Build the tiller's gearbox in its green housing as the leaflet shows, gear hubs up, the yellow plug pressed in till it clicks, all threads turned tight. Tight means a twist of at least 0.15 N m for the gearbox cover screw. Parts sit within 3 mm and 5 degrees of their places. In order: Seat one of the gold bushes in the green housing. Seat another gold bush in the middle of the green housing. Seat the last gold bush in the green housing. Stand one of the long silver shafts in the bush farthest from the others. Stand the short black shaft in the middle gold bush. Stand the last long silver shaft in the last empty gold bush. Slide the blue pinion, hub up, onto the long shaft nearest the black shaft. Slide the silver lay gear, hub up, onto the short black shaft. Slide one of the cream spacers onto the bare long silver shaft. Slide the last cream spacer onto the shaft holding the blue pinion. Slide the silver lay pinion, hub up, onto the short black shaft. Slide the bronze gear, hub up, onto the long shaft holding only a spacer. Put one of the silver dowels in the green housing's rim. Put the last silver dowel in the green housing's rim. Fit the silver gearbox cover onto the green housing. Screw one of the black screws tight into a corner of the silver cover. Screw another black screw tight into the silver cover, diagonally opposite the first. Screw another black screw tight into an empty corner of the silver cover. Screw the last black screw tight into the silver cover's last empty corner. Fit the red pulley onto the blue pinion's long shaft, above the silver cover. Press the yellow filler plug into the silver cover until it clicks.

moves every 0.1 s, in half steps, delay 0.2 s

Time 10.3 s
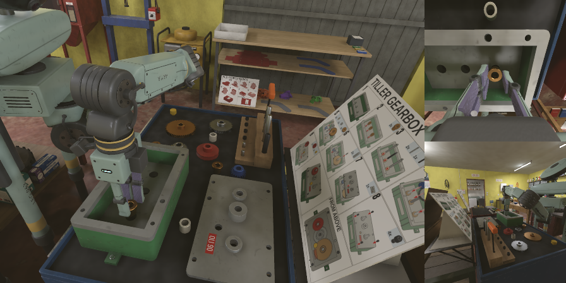C536 R464604339500600500483501402027e484562425

hold
hold
R500500500
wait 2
R500506500
R498512501498500499500
R498512501
R500508500
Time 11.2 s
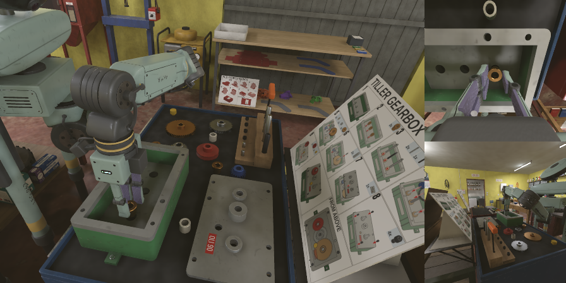C536 R464604339500600500483500402027e484562425

R500506500
R500506500
R500504500
hold
hold
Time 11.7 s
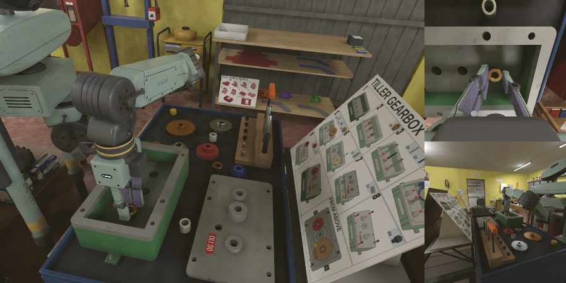C536 R464606339501600499483499402027e484563426

R500508500
R500516500
R500518500
R500514500
R500508500
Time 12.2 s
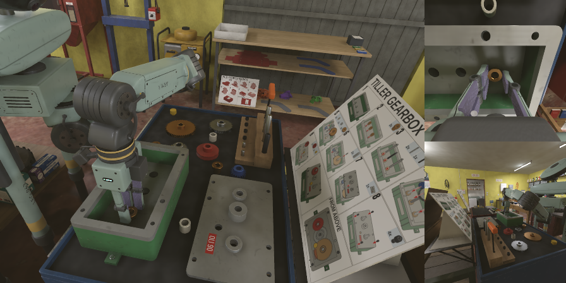C536 R464609339501600499483499402027e485565426

hold
hold
R500502500500500500510
hold
hold
hold
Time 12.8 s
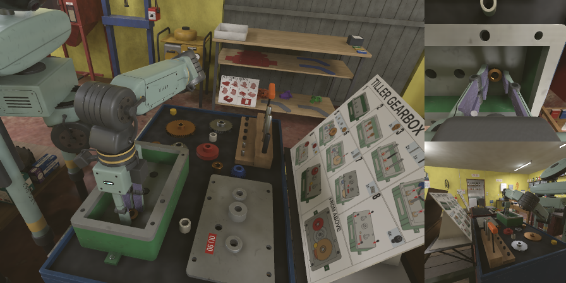C536 R464610339501600499483499402032e485565426

hold
hold
R499490502
R500470506
R500452523501500502500
R501448549
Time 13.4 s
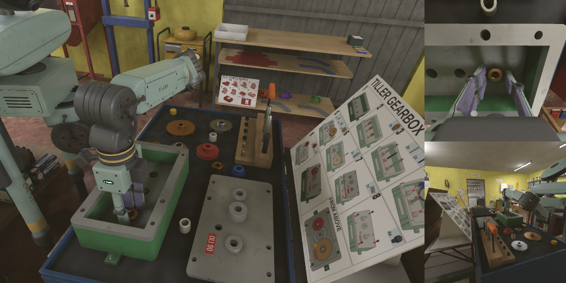C536 R463609340501600499483499402037e485565426

R501450576502500501504
R503460592
R504466600
R503468605
R501470607e461522589
